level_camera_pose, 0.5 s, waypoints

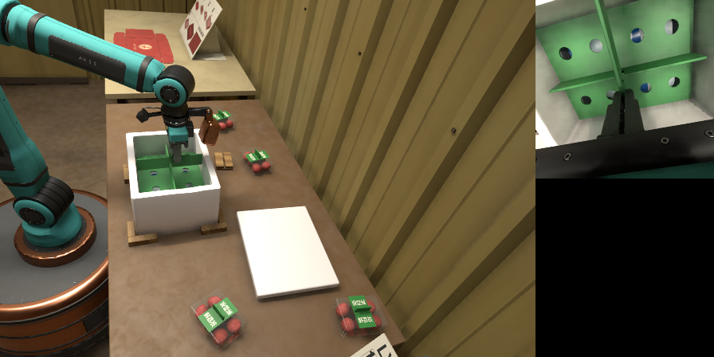R -166 643 791, 0 100 0, -33 0 94, 3. Base. Camera 810, 10 65 75, 99 -15 0
R458661448500600500467500594003 B500500500

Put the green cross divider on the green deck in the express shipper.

R458664448500600500467500594000
